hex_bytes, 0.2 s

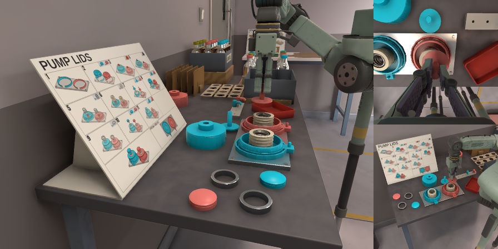R 219 174 773, 0 100 1, 30 -1 96, 12. Base. Camera 315, -1 35 94, 100 2 0

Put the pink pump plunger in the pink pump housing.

7AB77F822800800800EE1800800800
